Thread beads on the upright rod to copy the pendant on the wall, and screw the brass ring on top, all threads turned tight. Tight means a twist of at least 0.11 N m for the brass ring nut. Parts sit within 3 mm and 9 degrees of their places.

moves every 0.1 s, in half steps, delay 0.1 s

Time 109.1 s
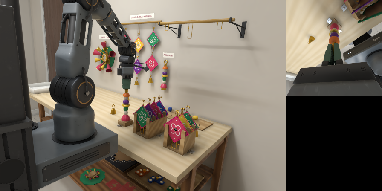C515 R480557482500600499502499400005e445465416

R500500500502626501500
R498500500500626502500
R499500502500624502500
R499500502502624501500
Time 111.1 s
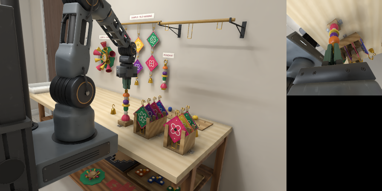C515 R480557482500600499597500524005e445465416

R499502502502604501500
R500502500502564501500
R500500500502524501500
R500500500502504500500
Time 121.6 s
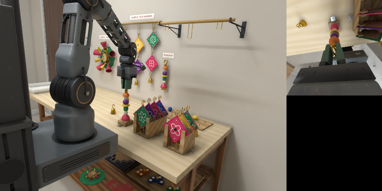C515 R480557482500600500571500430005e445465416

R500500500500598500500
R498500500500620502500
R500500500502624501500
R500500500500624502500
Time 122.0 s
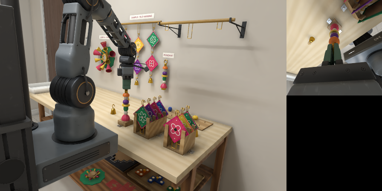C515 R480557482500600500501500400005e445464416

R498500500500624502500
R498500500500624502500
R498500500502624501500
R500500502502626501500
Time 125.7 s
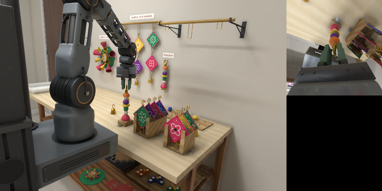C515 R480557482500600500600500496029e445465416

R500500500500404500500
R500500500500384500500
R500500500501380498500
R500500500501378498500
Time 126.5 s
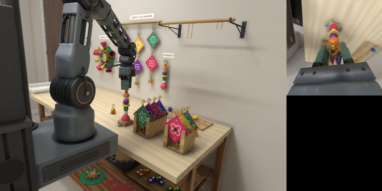C515 R480557482500600500497500600038e445464416

R500500500500378498462
R500500500500378498500
R500500500500386498500
R500500500500430500500
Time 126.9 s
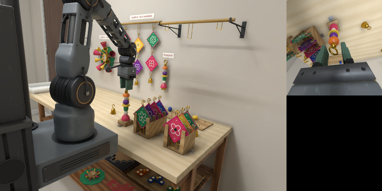C515 R480557482500600500423500563037e445464416

hold
R500500500500502500500
R500500500500508500500
R500500500500514500500
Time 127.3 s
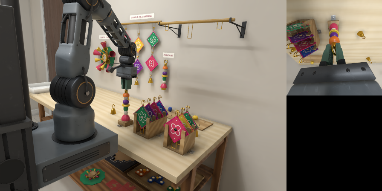C515 R480557482500600500417500556005e445464416

R500502500500518500500
R500502500500514500500
hold
hold
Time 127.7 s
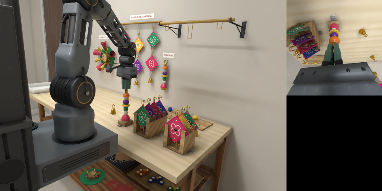C515 R480557482501600500421500562005e445464416

R500502500500504502537
hold
hold
hold
R500500500
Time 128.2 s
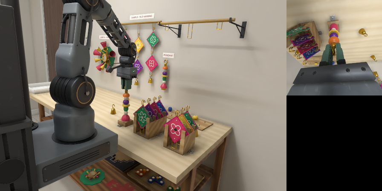C515 R480558482500600500422500563022e445465416

R500500500500500500500
hold
hold
R500496500500500500540
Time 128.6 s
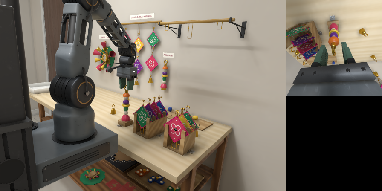C515 R480558482500600500422500563042e445465416

R500482498500500500540
R497462495500500500540
R493442487500500500540
R489432480500500500540
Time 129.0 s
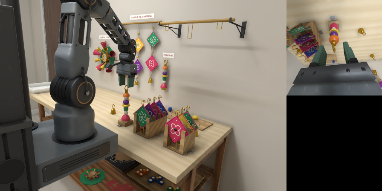C515 R479550481500600500422500563059e443464412

R483432467500500500536
R478442454
R474458449
R475472453
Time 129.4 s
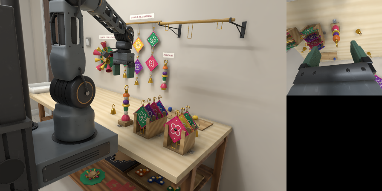C515 R475538472500600500422500563094e436464400

R484486471
R493496489
hold
hold
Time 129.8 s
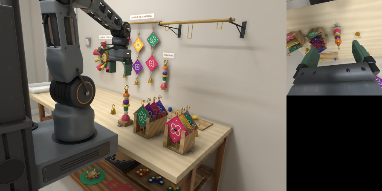C515 R473536468500600500422500563094e434464395

hold
hold
hold
hold
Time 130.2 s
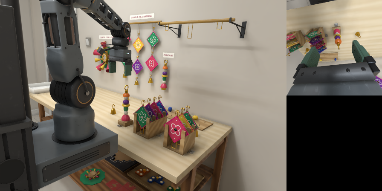C515 R473536469500600500422500563094e434464395

hold
hold
hold
hold
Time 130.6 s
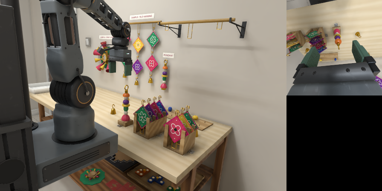C515 R473536469500600500422500563094e434464395

done
